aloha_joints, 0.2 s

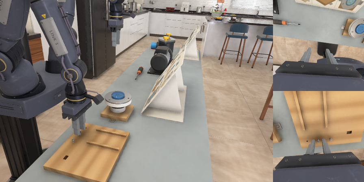R joints -13 35 -24 128 -20 19 18, 347 -234 43, 0 0 -100, -10 -99 0, 24. L joints 5 0 12 116 -21 68 16, 339 236 262, 0 0 -100, 0 -100 0, 50. Torso joints 535. Base. Camera 649 -769 486, -16 89 -43, 98 20 5
[0.083, 0.000, 0.212, 2.028, -0.374, 1.185, 0.281, 0.45, -0.233, 0.605, -0.424, 2.226, -0.352, 0.330, 0.318, 0.22, 0.535, 0.000, 0.000, 0.000]

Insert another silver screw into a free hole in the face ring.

[0.083, -0.001, 0.212, 2.029, -0.373, 1.185, 0.281, 0.45, -0.232, 0.626, -0.428, 2.227, -0.354, 0.307, 0.322, 0.22, 0.535, 0.000, 0.000, 0.000]
